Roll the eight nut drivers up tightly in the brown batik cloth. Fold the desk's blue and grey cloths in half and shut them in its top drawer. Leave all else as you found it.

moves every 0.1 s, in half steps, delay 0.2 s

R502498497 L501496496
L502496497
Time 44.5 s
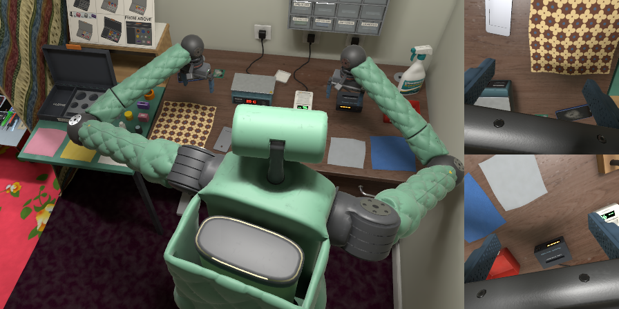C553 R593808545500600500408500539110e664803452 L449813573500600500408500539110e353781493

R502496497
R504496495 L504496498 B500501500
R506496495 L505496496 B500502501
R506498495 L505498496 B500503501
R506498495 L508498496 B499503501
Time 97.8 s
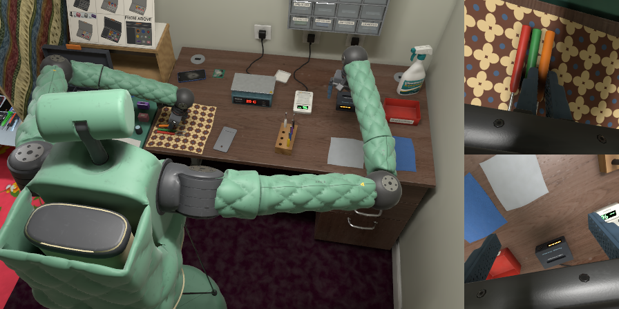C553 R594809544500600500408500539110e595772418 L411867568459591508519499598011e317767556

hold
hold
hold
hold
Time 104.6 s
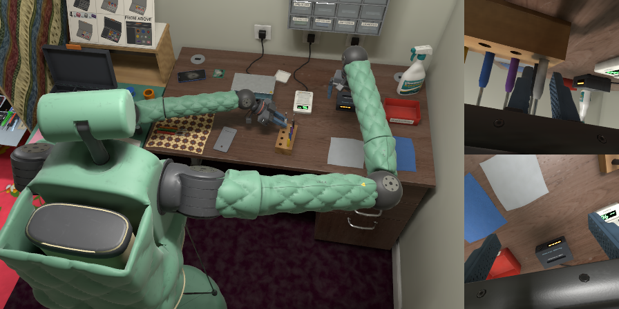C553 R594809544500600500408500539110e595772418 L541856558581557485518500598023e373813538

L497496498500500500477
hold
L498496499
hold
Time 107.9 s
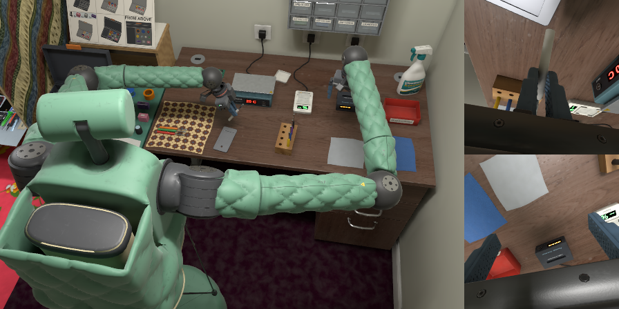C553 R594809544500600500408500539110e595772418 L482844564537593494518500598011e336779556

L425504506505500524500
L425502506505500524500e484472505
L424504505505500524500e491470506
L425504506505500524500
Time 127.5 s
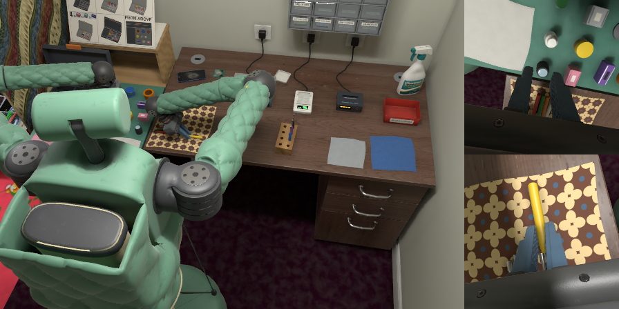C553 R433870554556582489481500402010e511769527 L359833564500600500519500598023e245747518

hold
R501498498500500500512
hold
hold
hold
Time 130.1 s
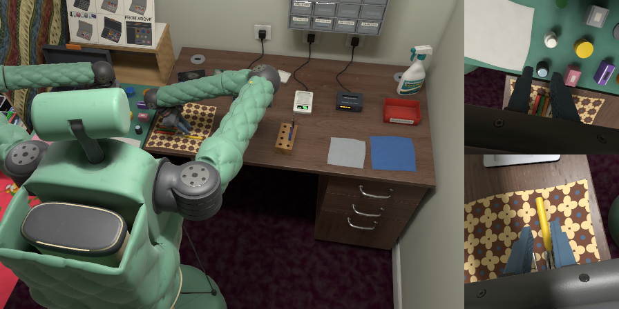C553 R436857554552585490481500402022e519761525 L359833564500600500519500598023e245747518

R553462490504500515500e569478465
R553466490502500514500e565478464
R557470491502500517500e576486452
R563474490503500522500e585488441
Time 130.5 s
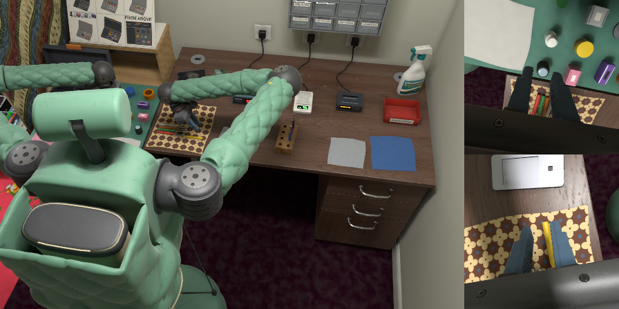C553 R447849552542590492481500402022e536755517 L359832564500600500519500598023e245747518

R568478489505500524500
R568480489505500524500
R570482488505500524500
R571482489505500524500
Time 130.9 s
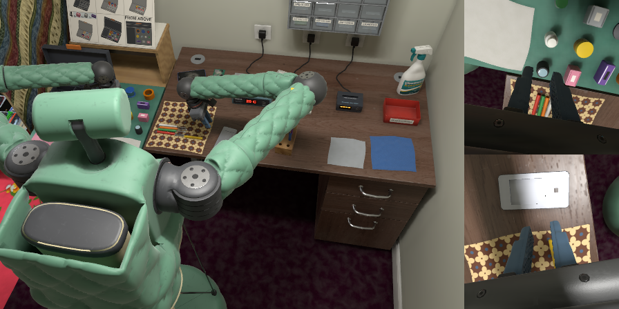C553 R461845550526596495482500402022e556753501 L359832564500600500519500598023e245747518

R568482489505500524500
R567482491505500524500
R570482490505500524500e560498415
R570482490505500524500e554496416
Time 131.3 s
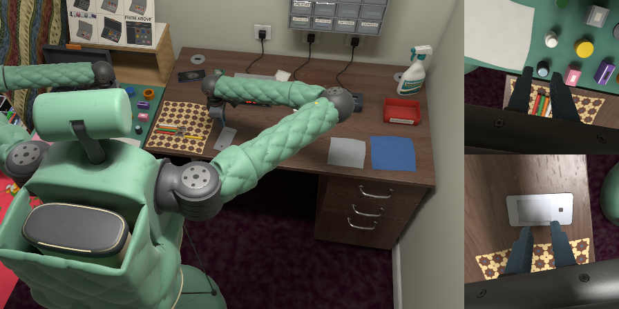C553 R479841548506600499482500402022e574753481 L359833564500600500519500598023e245747517

R570480490505500524500e551498413
R568482489505500524500
R568480489505500524500
R568482489505500524500
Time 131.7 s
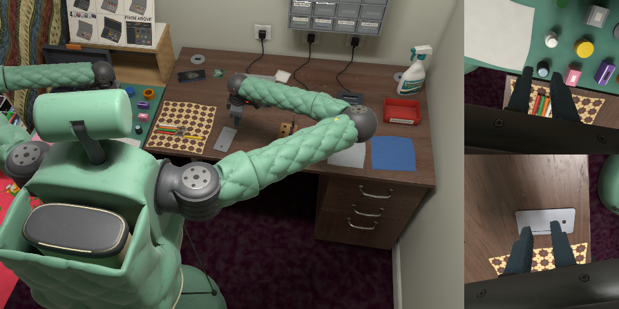C553 R492837546490599502482500402022e586751460 L359832564500600500519500598023e245748517

R567482491505500524500
R569482492505500524500
R567480491505500524500e518498436
R566482490503500522500e515494444
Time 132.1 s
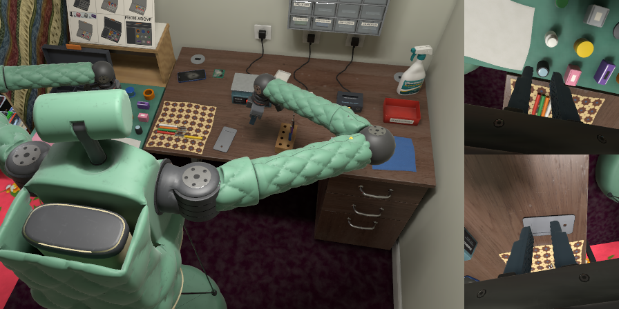C553 R507834544472596506482500402022e593752440 L359832564500600500519500598023e245748518

R568480489505500524500
R567480491505500524500
R563484490505500524500
R560488490506500522500
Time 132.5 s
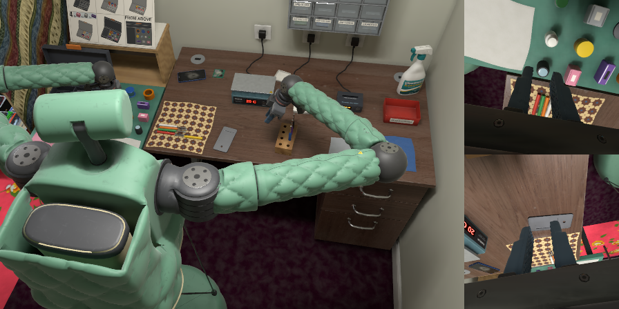C553 R523830542455589508482500402022e597751425 L359832564500600500519500598023e245748518

R557496491504500518500
R550500490502500517500
R544506491502500517500
R543508490504500515500
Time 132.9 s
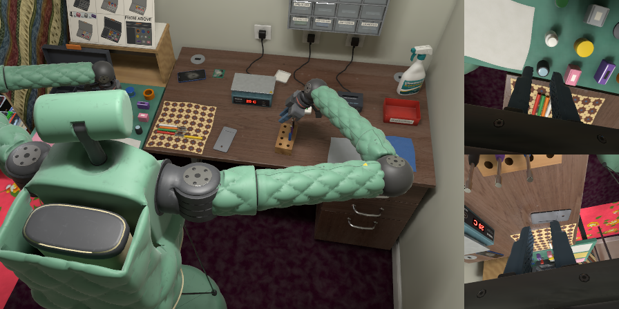C553 R535829541442581511482500402022e598752416 L359832564500600500518500598023e245748518

R540510490502500514500
R540510490502500514500e499504504
R540510490505500514500
R542508491505500514500
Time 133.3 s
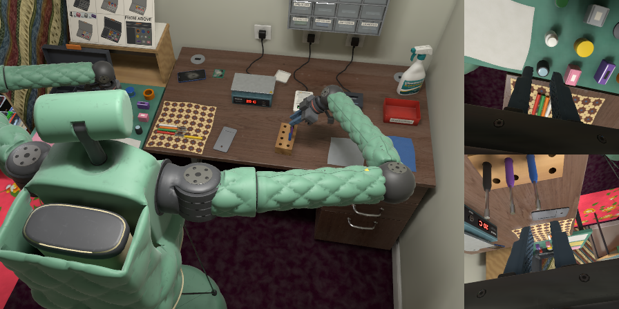C553 R545832539433573512482500402022e598753412 L359832564500600500519500598023e245748518

R537514491502500514500
R529516492502500514500
R515522496502500511500
R504528498501500508500
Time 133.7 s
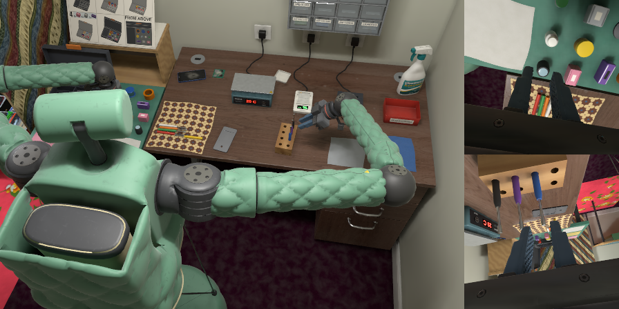C553 R554836537426565514482500402022e598754411 L359832564500600500519500598023e245748518

R496532499501500506500
R491534498502500504500
R487534500502500504500
R487536500501500506500
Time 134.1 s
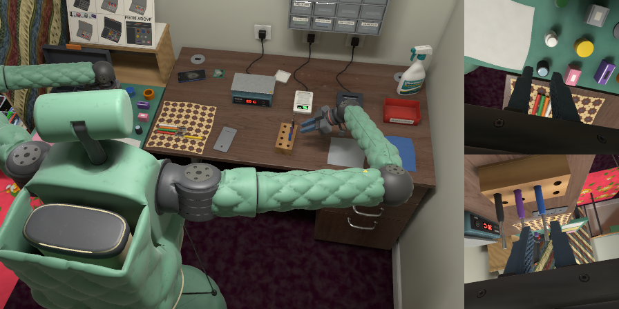C553 R554843537422561515482500402022e598757413 L359832564500600500519500598023e245748518

R487532500501500506500e495514529
R487530500502500504500
R486518502
R482514501
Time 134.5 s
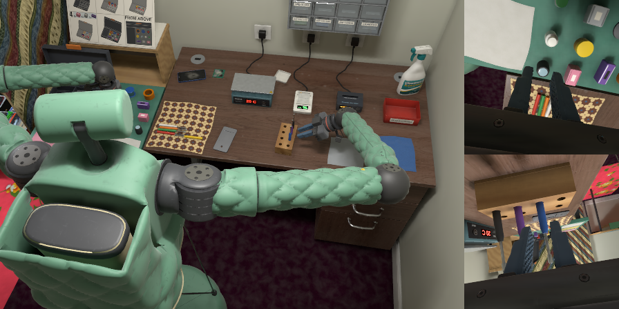C553 R552851538420558515482501402022e597760417 L360832564500600500519500598023e245748518

R479510501500500500500
R479506501
R482504501
R483504502
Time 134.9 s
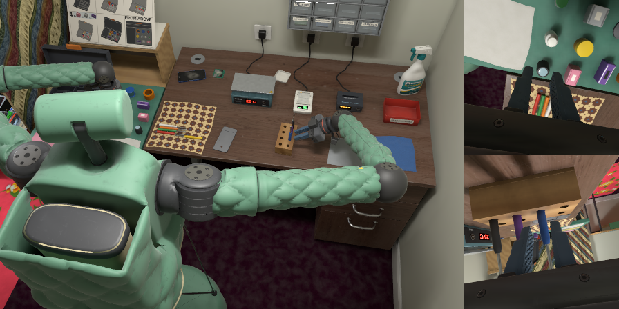C553 R547854539419557515482500402022e597762418 L359832564500600500519500598023e245748518

R480506503
R480504503
R487500500
hold
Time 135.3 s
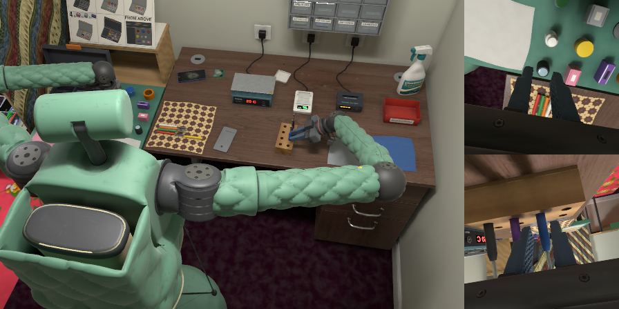C553 R544856539420557515482500402022e596763420 L359832564500600500519500598023e245748518

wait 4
R496496499
hold
hold
hold
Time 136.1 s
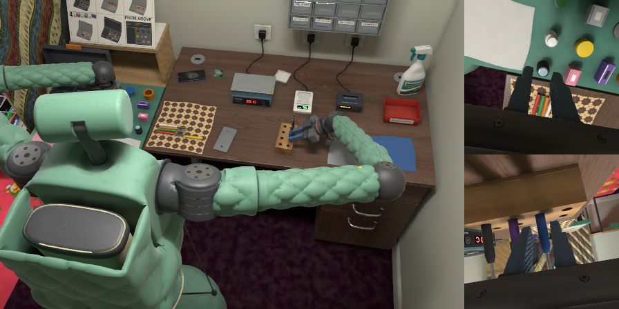C553 R543856539420557515482500402022e596763420 L359832564500600500519500598023e245748518

R497496498500502500477
hold
R497496498
hold
hold
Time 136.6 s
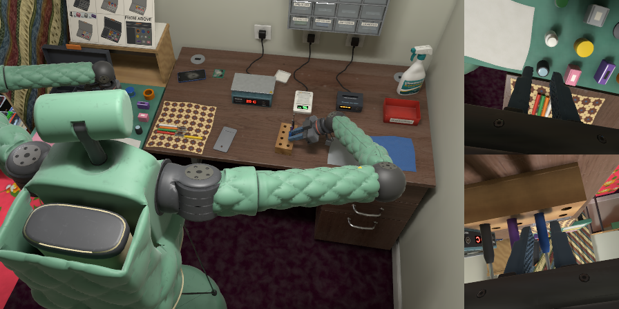C553 R543856539420557516481500402011e596763420 L359832564500600500519500598023e245748518

hold
hold
R498486499
R498474499
R500468497
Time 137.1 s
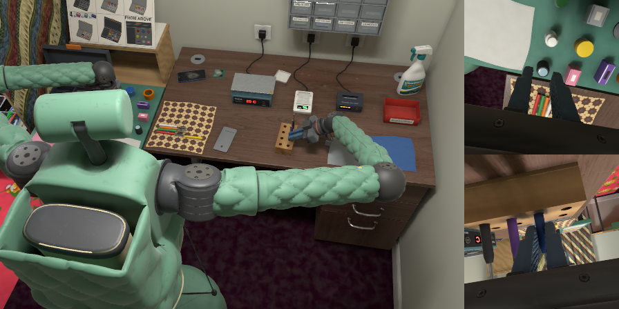C553 R543855539420557516481500402010e597763419 L359832564500600500519500598023e245748518

R500468497
R498470499
R497470498
R497468498
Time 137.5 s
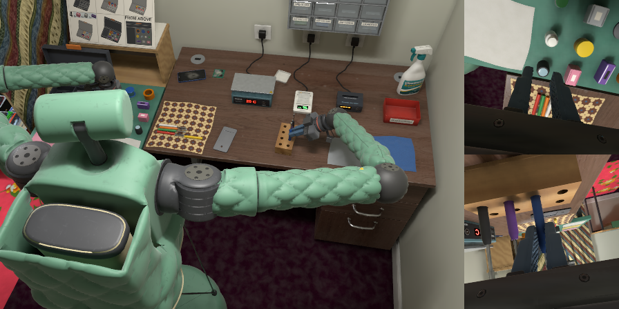C553 R543849539420558516481500402010e597761417 L359832564500600500519500598023e245748518

R497466500498500499500
R497462500497500488500e501482508
R496458499495500476500
R496456499495500471500
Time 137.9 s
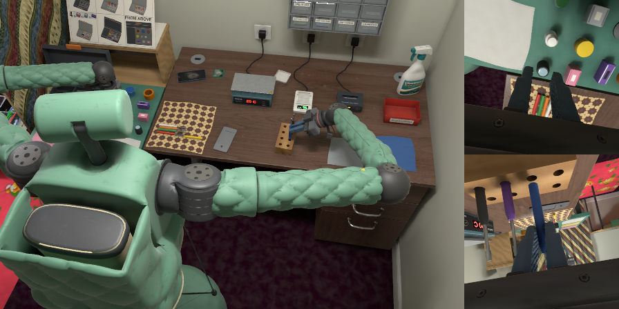C553 R543843539422561515481500402010e598758415 L360832564500600500519500598023e245748518

R493454500496500469500
R487458500495498471500
R479462501493498470500
R464470505494500468500
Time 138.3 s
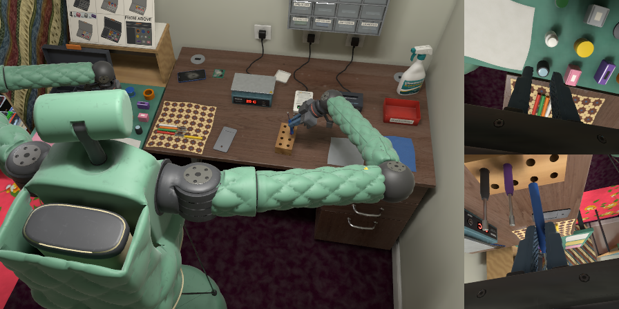C553 R541833540440579511482500402010e598752414 L359832564500600500518500598023e245748518

R451480508494500468500
R437484510494500468500e493490562
R432488511494500468500e490490573
R429492511494500468500e485492586
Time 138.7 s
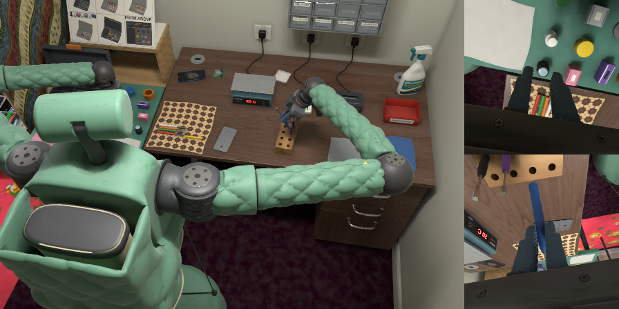C553 R531829541458590508481500402010e598750421 L359832564500600500518500598023e245748518

R430498510494500468500
R430502510495500474500
R430508510496500482500
R430514510497500488500
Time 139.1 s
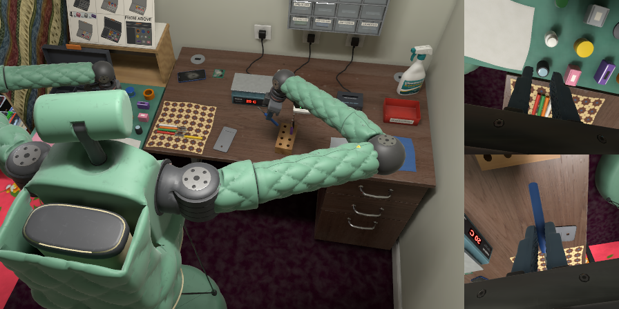C553 R516829544480598504481500402010e594748437 L359832564500600500519500598023e245748518

R431518508497500488500
R431520508496500485500e465508589
R430520510496498485500e461504591 Le508508509
R428520508498498486500e458504591
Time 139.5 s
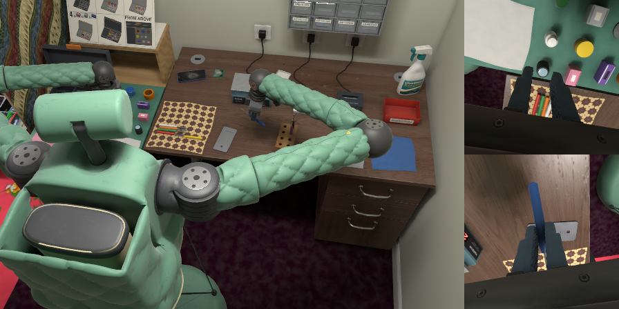C553 R501833547490600502481500402010e589750454 L359832564500600500519500598023e245747518

R431520508498500486500
R433516509498500486500
R433518509498500486500
R434520508498500486500
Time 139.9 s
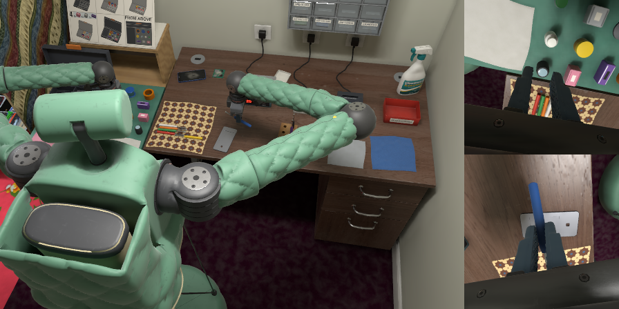C553 R486838549501600500482500402010e580751472 L359832564500600500519500598023e245749517

R431520508498500486500
R433520509498500486500e434510583
R433520509498500486500e426510584
R433518509498500486500e424512580
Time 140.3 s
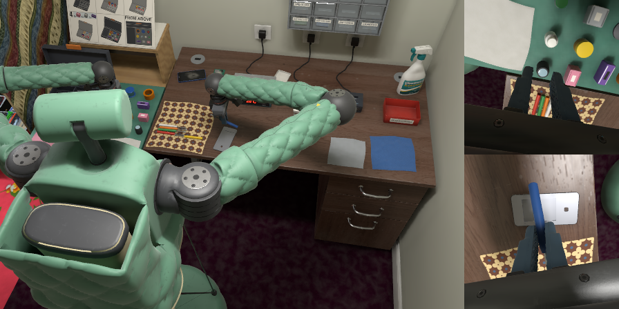C553 R471844551512599498482500402010e568753489 L359833564500600500519500598023e245748517

R434518508497500488500
R434518508497500488500
R434520508498500486500
R438522508498500486500
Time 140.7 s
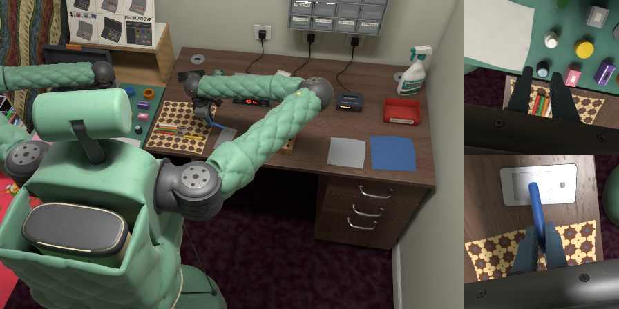C553 R456848554523597495482500402010e552756504 L359833564500600500519500598023e245748517

R444520508498500486500
R451520505497500488500e425514549
R458522506498500489500
R468522506499500492500
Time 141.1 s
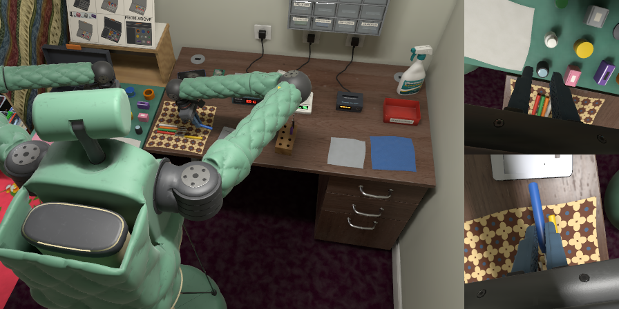C553 R443854556533594493482499402010e536759516 L359833564500600500519500598023e245748517

R472524504500500493500
R476522502500500493500
R478520499499500492500
R487518500
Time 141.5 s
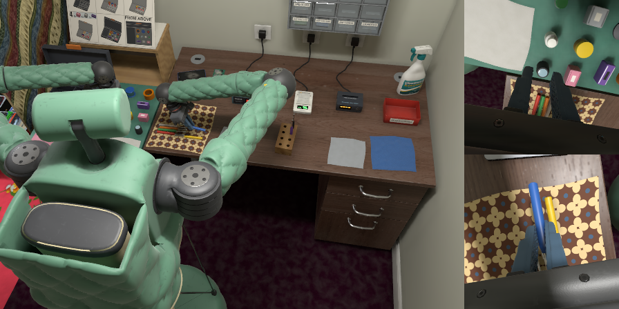C553 R436859557539592493482500402010e525762522 L359833564500600500519500598023e245748518

R491516498
R498512499
R501510498
R501510498
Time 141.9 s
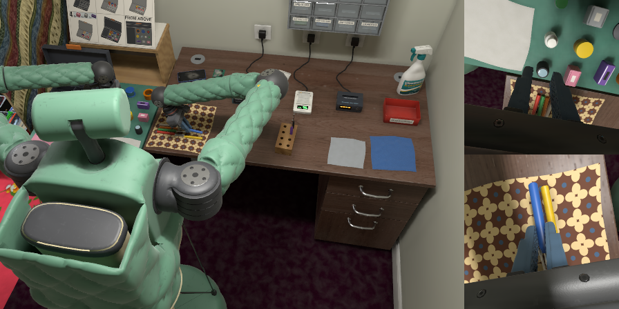C553 R434863558541591492481500402010e521765523 L359833564500600500519500598023e245748518

R500510497
R500508497
R501506498
R501504498
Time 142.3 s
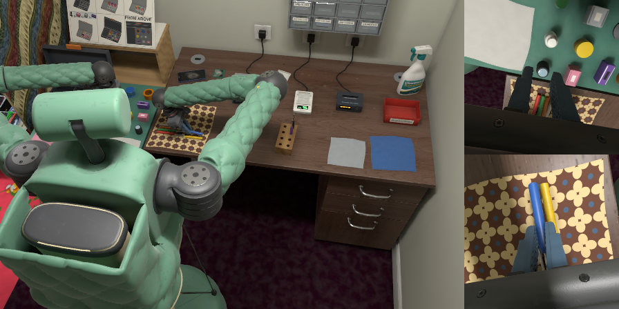C553 R433866558541591492481500402010e521767523 L359833564500600500519500598023e245748518

R501502498
R501500498
hold
hold
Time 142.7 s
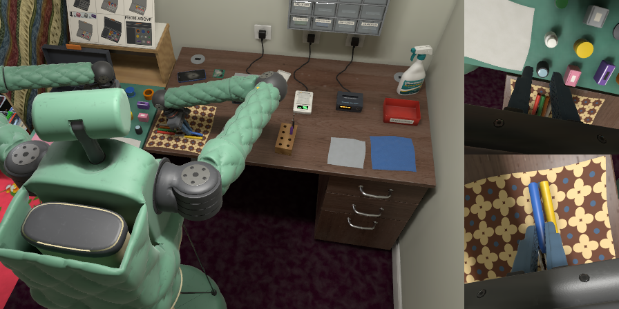C553 R433867558541591492481500402010e521768523 L359833564500600500519500598023e245748518

hold
hold
R502498497
R504498498
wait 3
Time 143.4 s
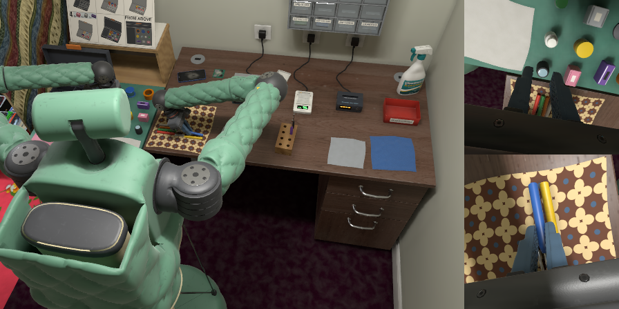C553 R434867558541591492481500402010e521768523 L359833564500600500519500598023e245748518

R501496498500500500512
hold
hold
hold
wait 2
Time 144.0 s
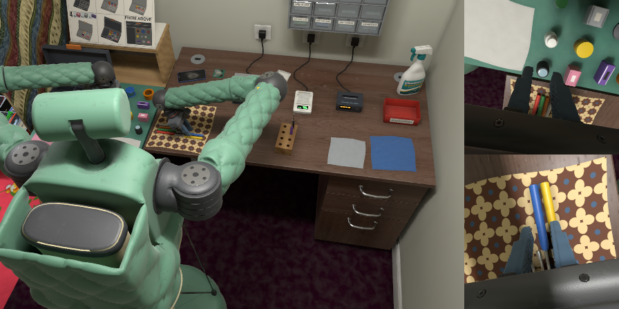C553 R434867558541591492481500402022e521768523 L359833564500600500519500598023e245748518

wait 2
R501496496
R501490496
R501484498
R501484498
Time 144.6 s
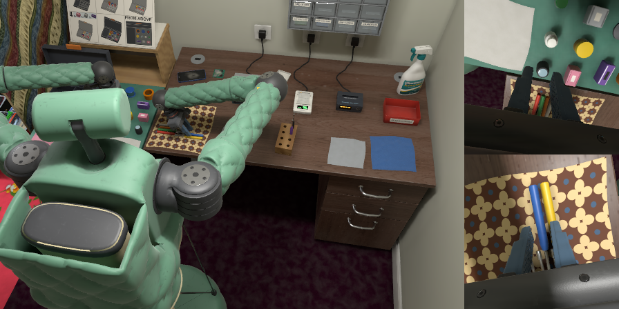C553 R434867557541591492481500402022e521767523 L359833564500600500519500598023e245748518

R500480497e494490505
R498472499
R496466499
R496466499
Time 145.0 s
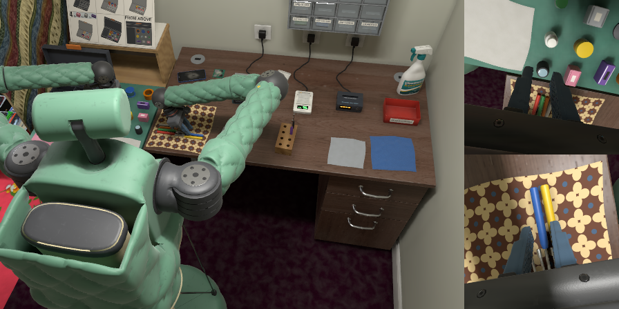C553 R434863558541591492481500402022e521764523 L359833564500600500519500598023e245748518

R497474500
R500486500
hold
hold
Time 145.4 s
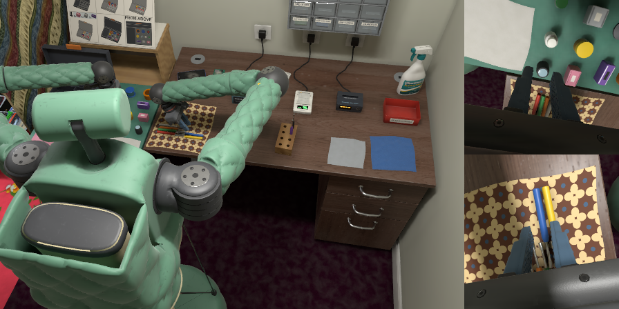C553 R433857558541591492481500402022e522762524 L359833564500600500519500598023e245748518

R501498496
R512490494500500503500
R532474491501500508500
R546462489502500514500
R548460489504500515500
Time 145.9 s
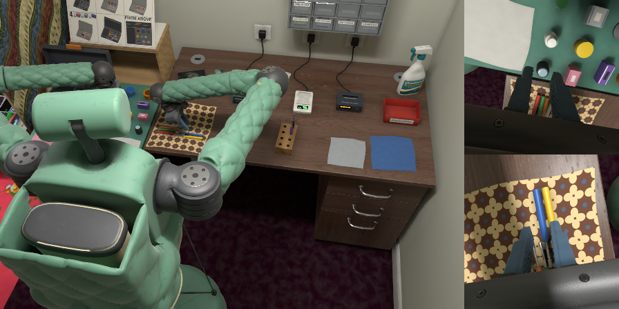C553 R434856558540591492481500402022e527760521 L359833564500600500519500598023e245748518

R551462489504500515500e567480461
R553464490504500515500
R557468491502500517500
R562474492504500518500
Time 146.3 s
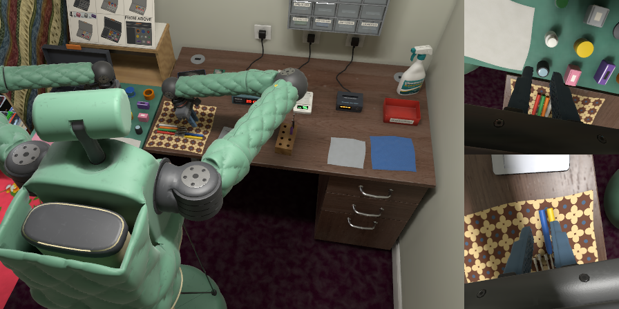C553 R445848555529596495482500402022e543756512 L359832564500600500519500598023e245748517

R566478492503500520500
R570482493503500520500e571498433
R568486494504500518500e565494434
R568484494504500518500
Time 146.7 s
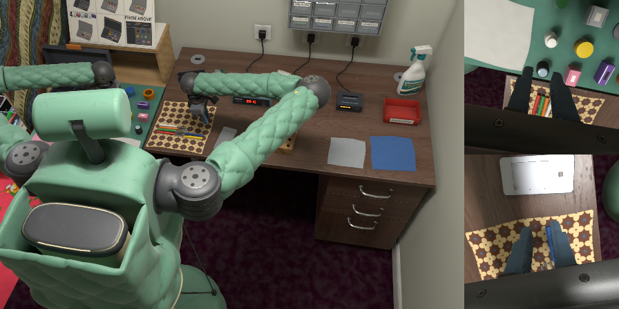C553 R459843554515599497482500402022e560754497 L359833564500600500518500598023e245748517

R569482495503500520500
R570484493504500521500
R570486493504500521500
R570484493503500520500
